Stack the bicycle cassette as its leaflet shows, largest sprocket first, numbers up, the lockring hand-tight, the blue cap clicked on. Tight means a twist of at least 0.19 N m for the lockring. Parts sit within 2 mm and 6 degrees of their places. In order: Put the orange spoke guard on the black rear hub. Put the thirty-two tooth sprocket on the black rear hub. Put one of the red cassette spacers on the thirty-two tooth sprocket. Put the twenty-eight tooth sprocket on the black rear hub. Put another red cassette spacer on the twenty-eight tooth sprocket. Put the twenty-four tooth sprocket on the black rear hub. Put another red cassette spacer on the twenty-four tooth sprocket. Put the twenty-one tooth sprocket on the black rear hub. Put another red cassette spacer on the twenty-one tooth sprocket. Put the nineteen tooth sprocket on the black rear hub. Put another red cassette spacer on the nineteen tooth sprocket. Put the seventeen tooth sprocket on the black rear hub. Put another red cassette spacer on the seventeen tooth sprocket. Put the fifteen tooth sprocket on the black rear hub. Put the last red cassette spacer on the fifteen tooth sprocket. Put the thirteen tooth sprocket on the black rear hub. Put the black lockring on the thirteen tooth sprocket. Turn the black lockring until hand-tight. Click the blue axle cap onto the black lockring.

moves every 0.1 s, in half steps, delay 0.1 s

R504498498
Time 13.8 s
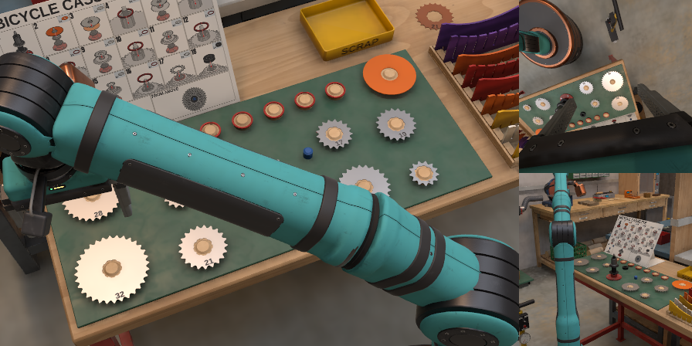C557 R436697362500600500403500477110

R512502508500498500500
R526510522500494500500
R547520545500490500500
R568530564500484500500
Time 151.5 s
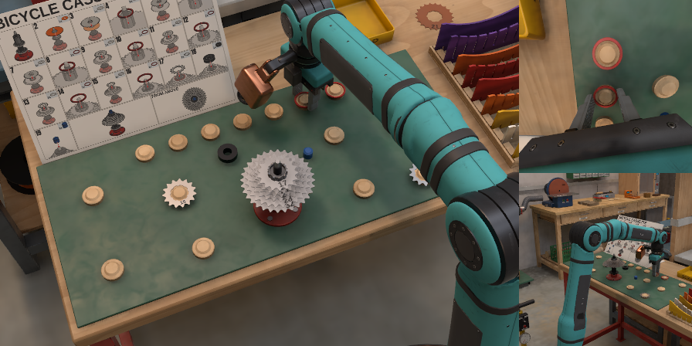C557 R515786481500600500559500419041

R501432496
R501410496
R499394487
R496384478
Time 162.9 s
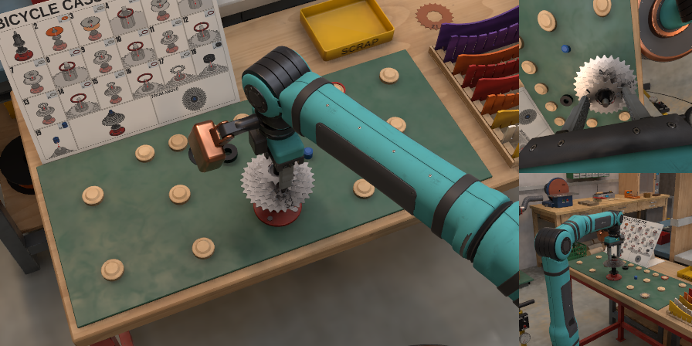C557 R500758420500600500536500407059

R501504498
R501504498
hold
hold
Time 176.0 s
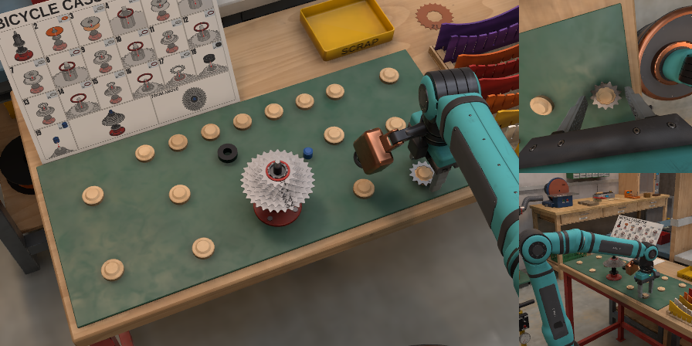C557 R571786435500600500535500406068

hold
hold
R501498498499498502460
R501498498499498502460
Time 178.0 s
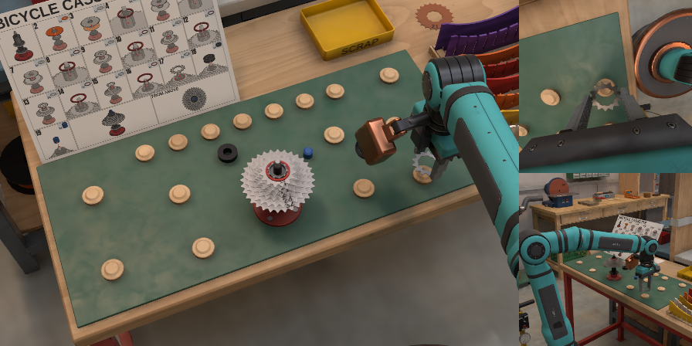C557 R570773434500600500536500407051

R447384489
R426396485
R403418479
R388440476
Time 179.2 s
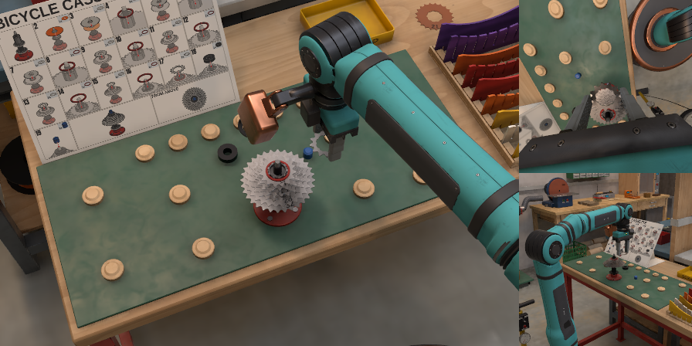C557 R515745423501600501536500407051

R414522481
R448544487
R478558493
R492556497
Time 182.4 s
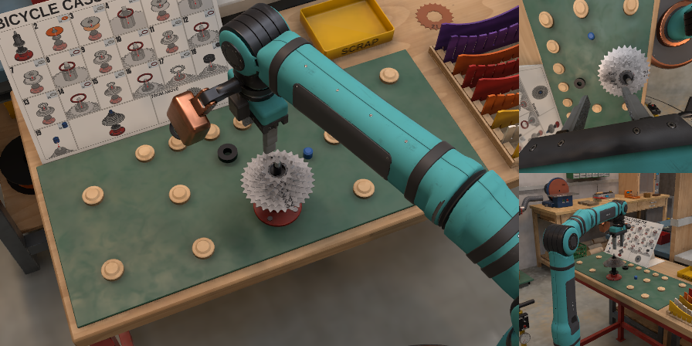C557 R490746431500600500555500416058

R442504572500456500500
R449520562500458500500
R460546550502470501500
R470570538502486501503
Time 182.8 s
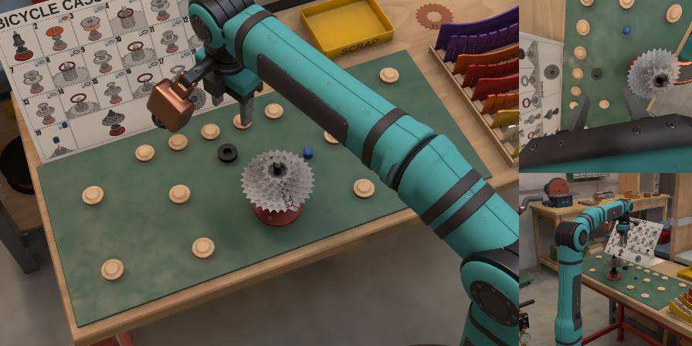C557 R479747444500600499575500434058

R483590522502496501500
R492598512500500500495
R499602502
R503602499
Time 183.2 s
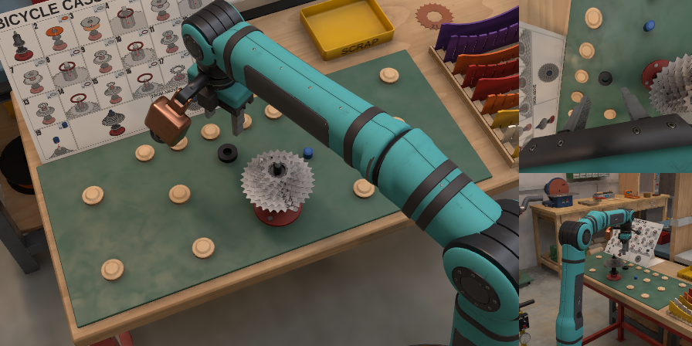C557 R476766449500600500577500437056

R504590498
R503574499
R501550498
R501532498
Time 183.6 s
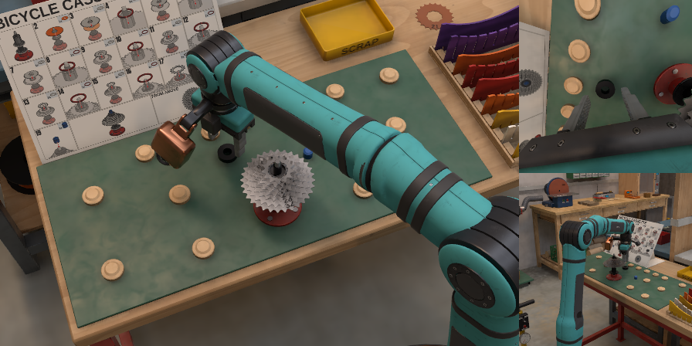C557 R476781449500600500577500437056

hold
hold
hold
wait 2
R501508498
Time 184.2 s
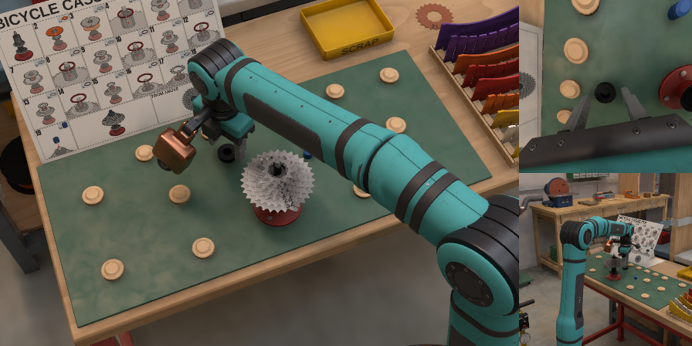C557 R476783449500600500577500437056

R503518499
R503520499
R503514499
hold
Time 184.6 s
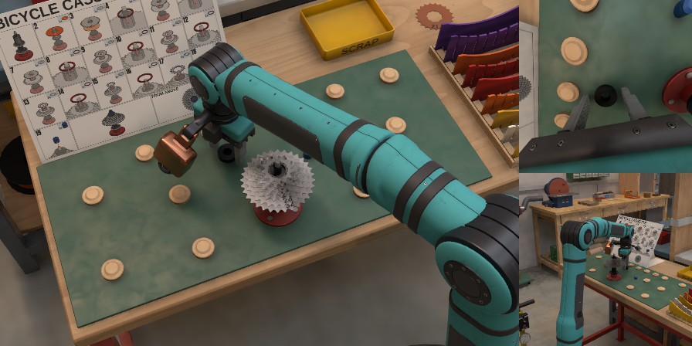C557 R476786449500600500577500437056

hold
hold
R502496497502500501460
R502496497502500501460
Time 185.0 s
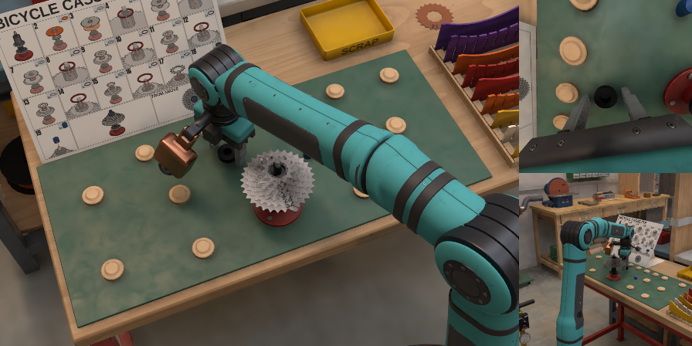C557 R476787449500600500577500437055

R501496498500500500460
R503498499500500500490
R502498501500500500490
R503498499500500500490
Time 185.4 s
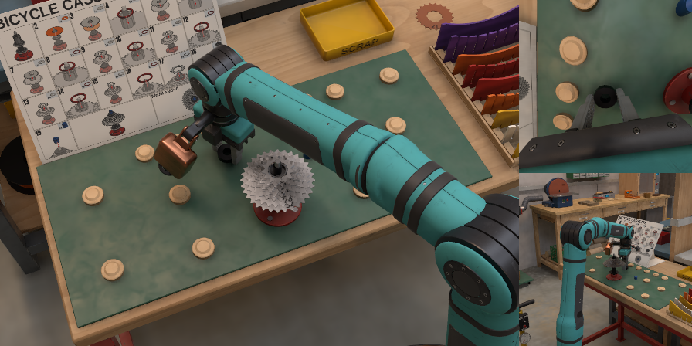C557 R476787449500600500577500437039

hold
hold
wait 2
R502480497
R502460497
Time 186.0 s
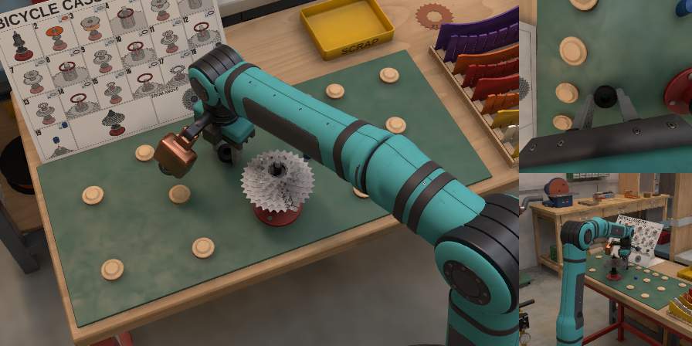C557 R476787449500600500577500437039

R502434497
R503414499
R503396499
R504386498
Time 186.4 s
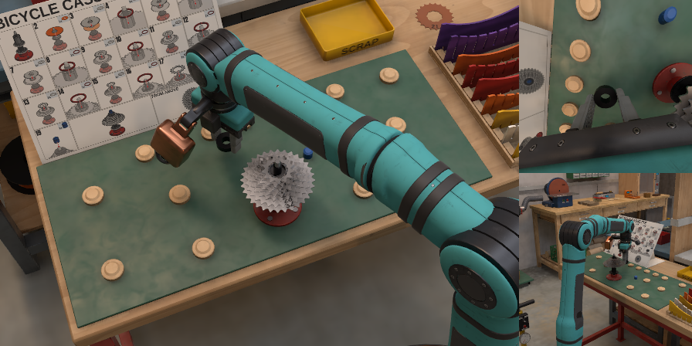C557 R476775449500600500577500437039

R508382491
R514384483500496500500
R525400469500484500500
R536420457500466500500
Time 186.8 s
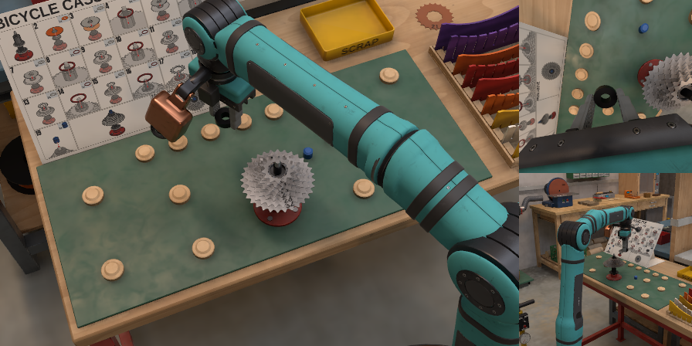C557 R477754447500600500578500438039

R548442443500446500500
R556458434500432500500
R564474422500424500500
R567484417500424500500
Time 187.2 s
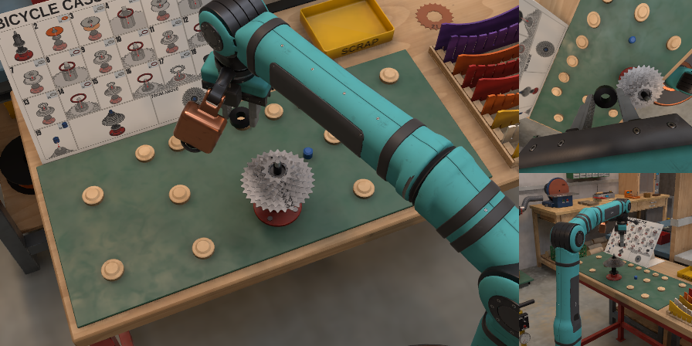C557 R487744435499600500597501475039

R568492416501424498500
R564498422499430497500
R548516443499450497500
R529528467498474499500
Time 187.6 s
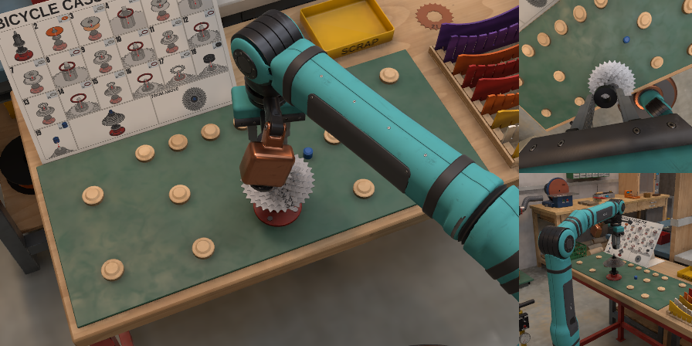C557 R498744421500600501598500518039

R513526484
hold
R502502497500500500500
hold
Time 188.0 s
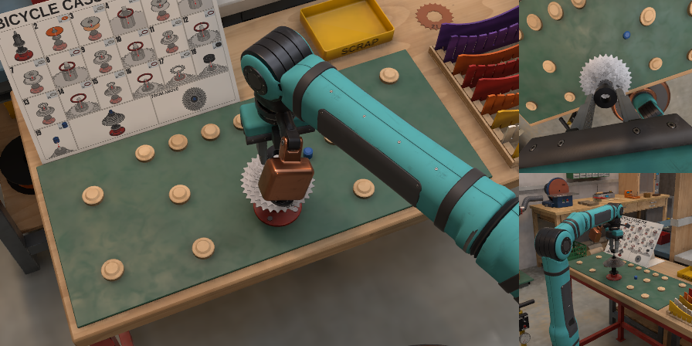C557 R500748420500600500598500522039

hold
R501500498
R501504498
R501508498
R501510498
R502510497
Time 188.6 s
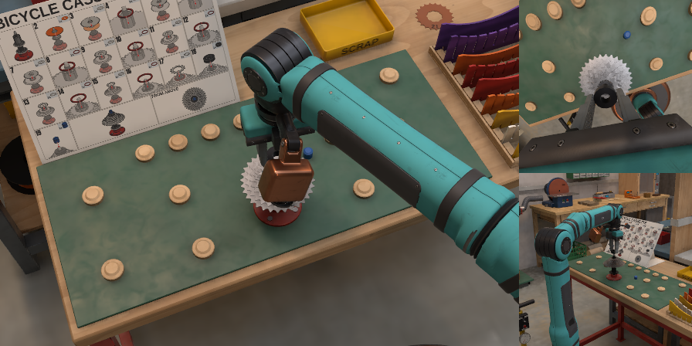C557 R500749420500600500598500522039

R502510497
R502510497
R501510498
R501510498
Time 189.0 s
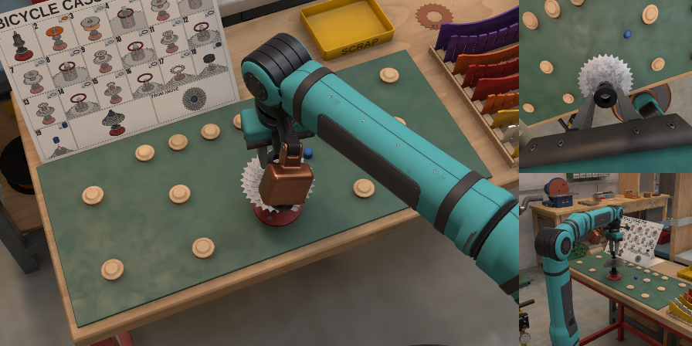C557 R500751420500600500598500522039

R501510498
R501510498
R501510498
R501510498
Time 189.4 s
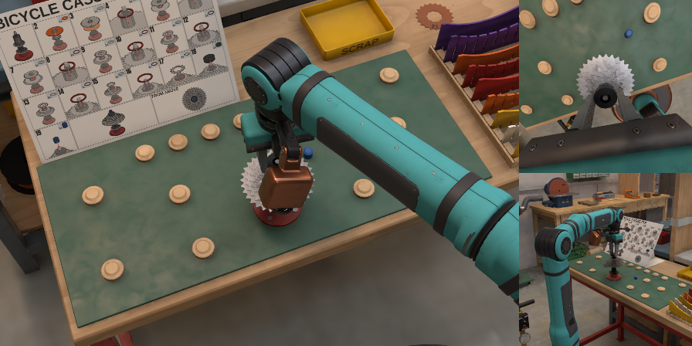C557 R500754420500600500598500522039

R501508498
R501506498
R503504499
R501502498
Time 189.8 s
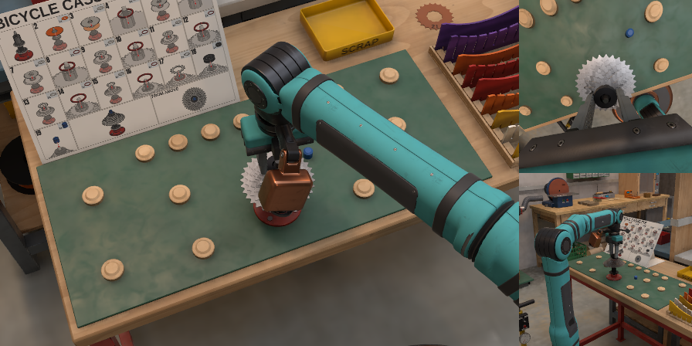C557 R500756420500600500598500522039

R501500498
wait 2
R501500498500544500500
R501500498500588500500
R501500498502620501500
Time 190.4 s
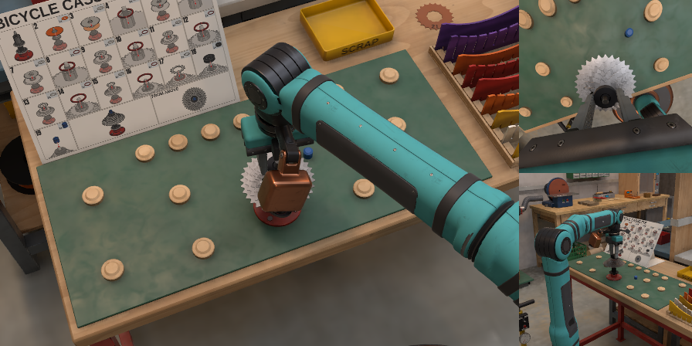C557 R500756420500600500600500507039

R501500498501626503500
R501500498501628503500
R501500498499628502500
R502500497502628501500
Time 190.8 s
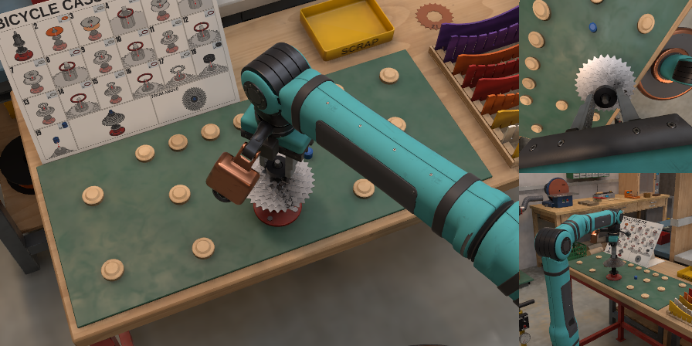C557 R500756420500600500575500434039

R502500497502628501500
R502500497502628501500
R502500497500628500500
R502500497500628500500
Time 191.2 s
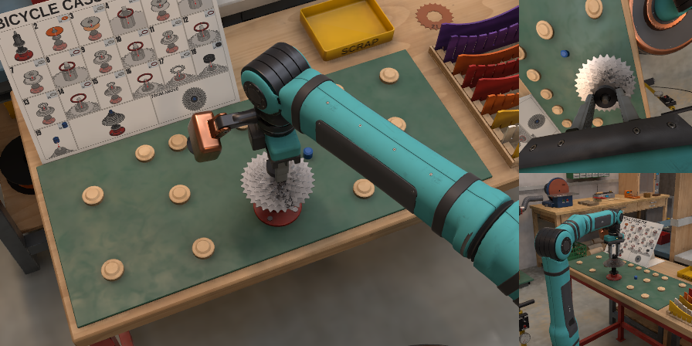C557 R500756420500600500515500401039

R502500497500628500500
R502500497502628501500
R502500497500628500500
R502500497500628500500
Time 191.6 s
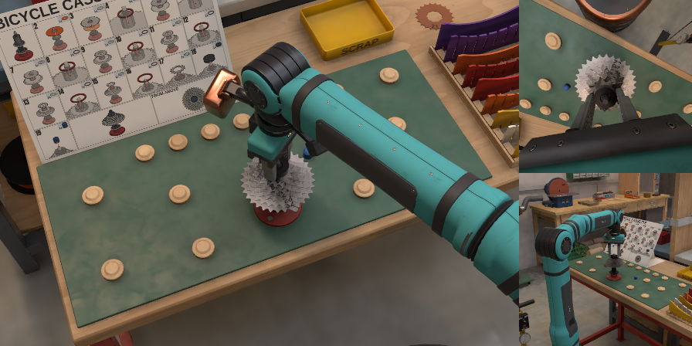C557 R500756420500600500432500427039

R502500497500628500500
R502500497500628500500
R502500497500628500500
R502500497499628502500
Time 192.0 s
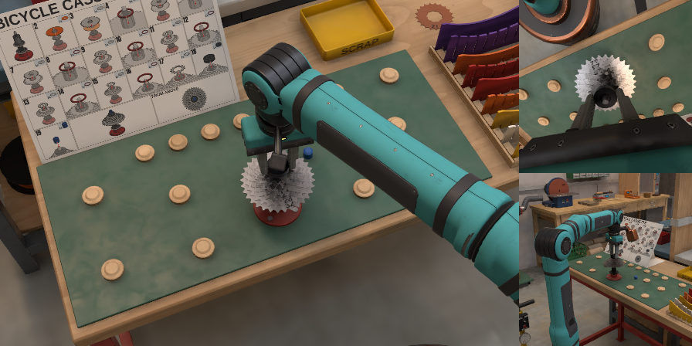C557 R500756420500600501401500489039

R501500496499628502500
R501500496499628502500
R501500496500628500500
R501500496499628502500
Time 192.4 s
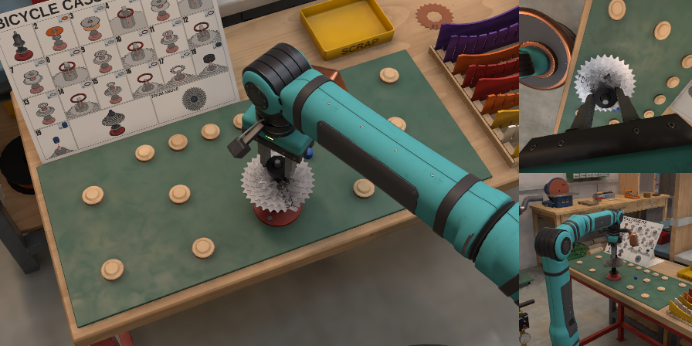C557 R500756420500600501423499564039

R501500496499628502500
R501500496499628502500
R501500496499622502500
R501500496499584502500
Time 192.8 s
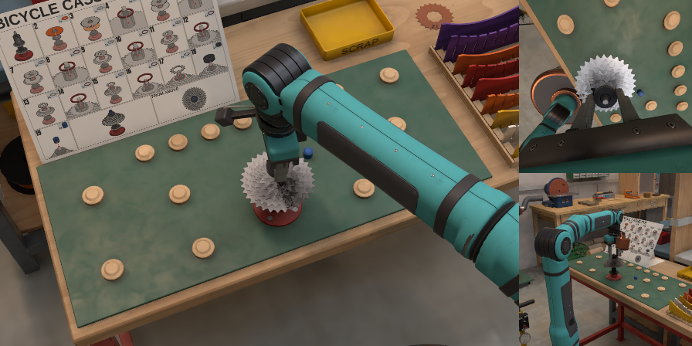C557 R500756420500600501493499600039

hold
R501500498498512499500
hold
hold
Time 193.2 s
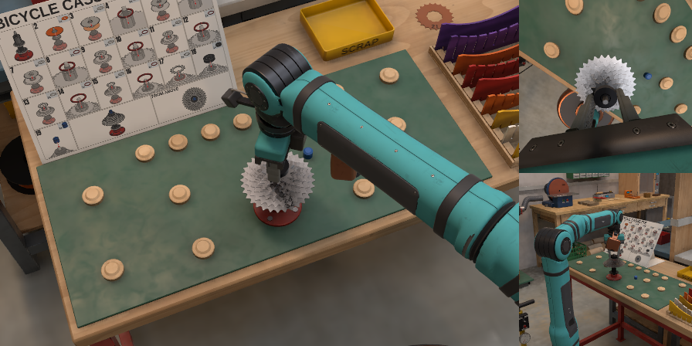C557 R500756420500600501529499596039

R501498498500500500500
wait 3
R501498498500500500514
R501498498500500500510
hold
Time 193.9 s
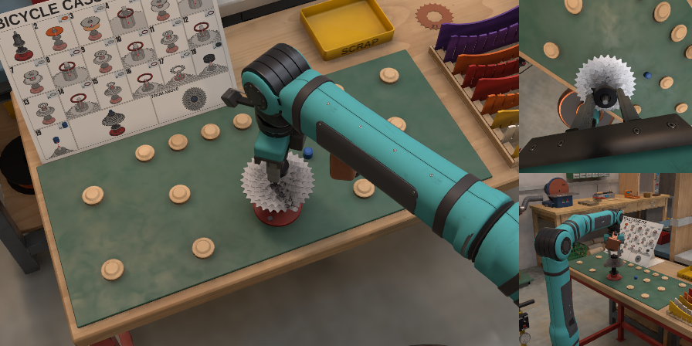C557 R500756420500600500530499595049

hold
R501498498500496500500
R501498498499464502500
R502500497499420502500
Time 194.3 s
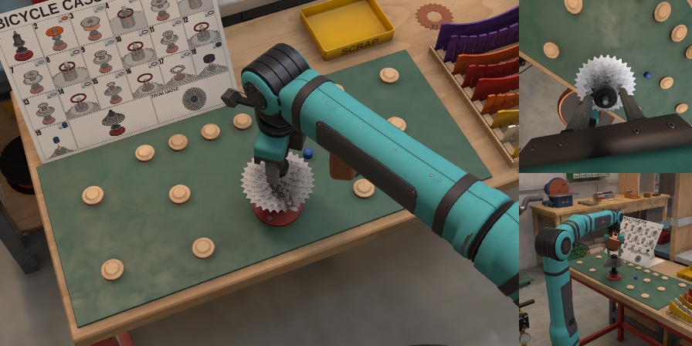C557 R500756420500600500529500596049

R502500497500388500500
R502498497500376500500
R501498498502374501500
R501498498502374501500
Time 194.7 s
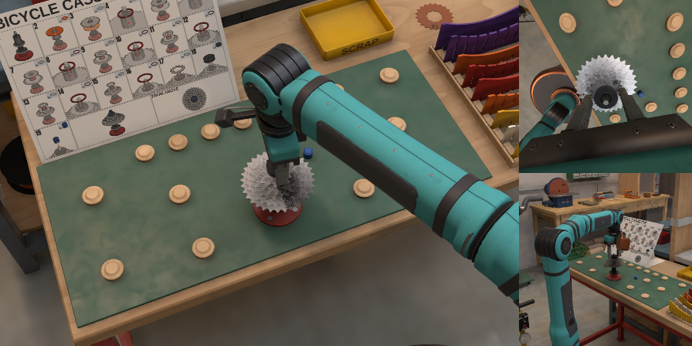C557 R500756420500600500461500592049

R501498498502374501500
R501496498501374498500
R501496498500372500500
R501498498502372501500
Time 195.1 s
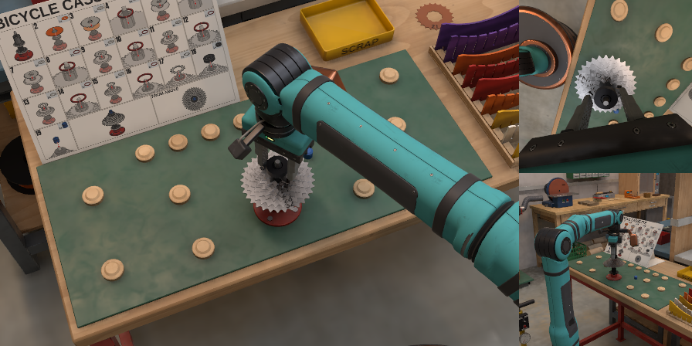C557 R500756420500600500411500545049

R501498498502374501500
R504498498502374501500
R503498499500374500500
R503498499500374500500
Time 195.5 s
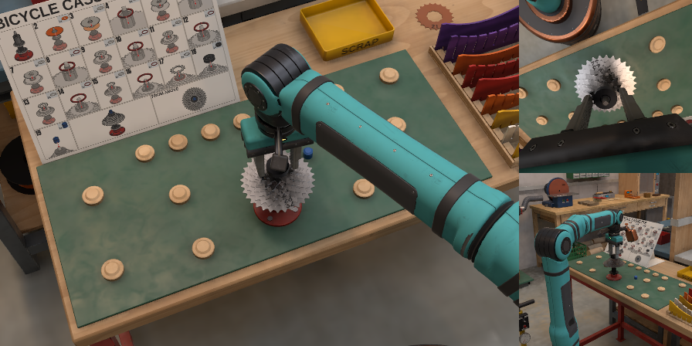C557 R500756420500600500410500457049

R501498498500374500500
R501498498500374500500
R501498498500374500500
R501498498500372500500
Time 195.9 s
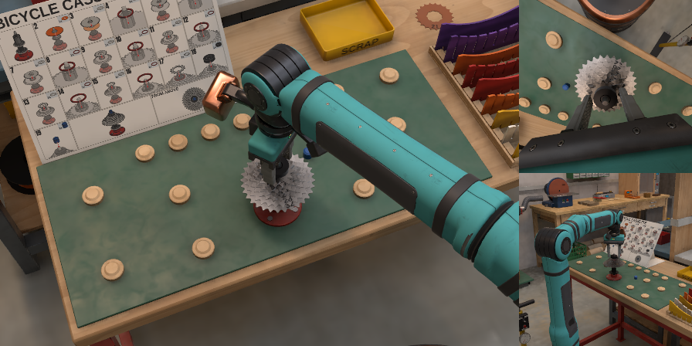C557 R500757420500600500468500405049

R501498498499372502500
R502496497499374502500
R503496499500374500500
R501498498500374500500
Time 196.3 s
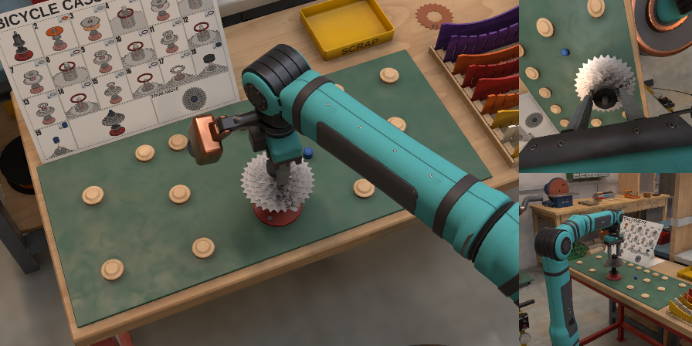C557 R500757420500600500537500407049

R501498498500374500500
R501498498500374500500
R503498499501374498500
R501498498501376498500
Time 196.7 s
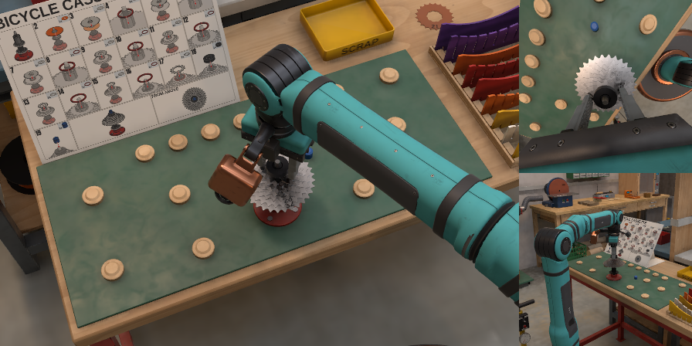C557 R500756420499600500593501462049

R501498498498410499500
R501498498498452499500
hold
hold
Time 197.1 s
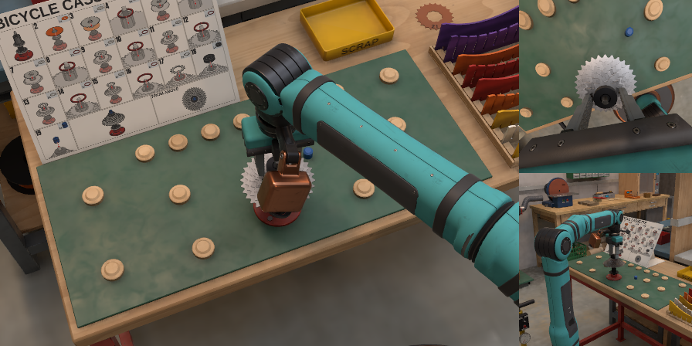C557 R500757420500600500598500522049

hold
R501498498500502500460
R501498498502502501460
R501496498502500501460
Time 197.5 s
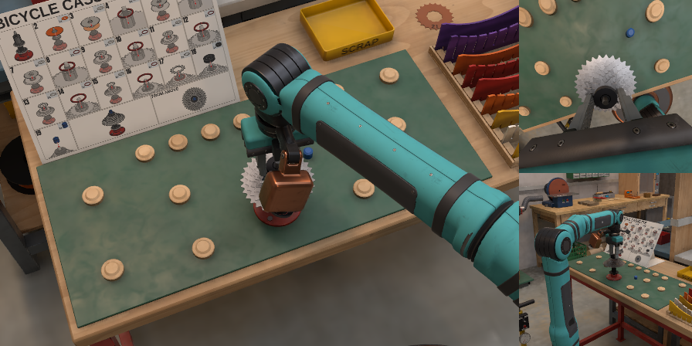C557 R500757420500600500598500522039

R501496498500500500490
R501496498500516500490
R501498498500558500490
R501498498500598500500
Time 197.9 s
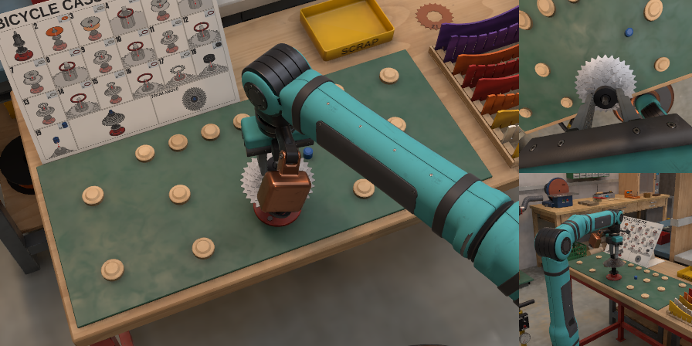C557 R500757420500600500599500516039

R501498498500620500500
R502498497500626500500
R502498497500626500500
R502498497500626500500
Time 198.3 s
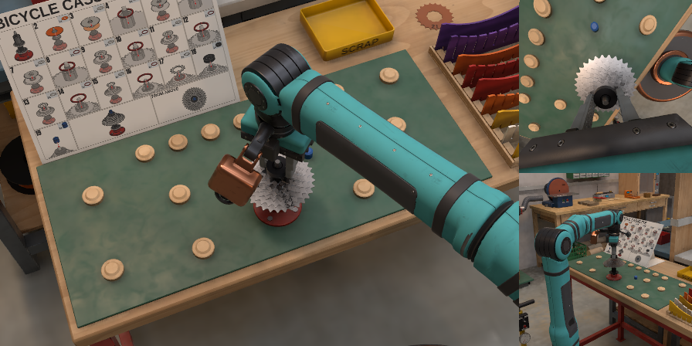C557 R500757420500600500577500437039

R502498497500626500500
R502498497500628500500
R502498497500628500500
R502498497500626500500
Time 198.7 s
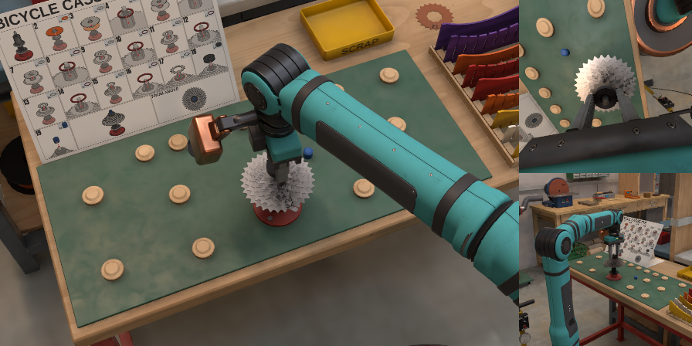C557 R500757420500600500518500402039

R502498497500626500500
R502498497500626500500
R502498497500626500500
R502498497500626500500
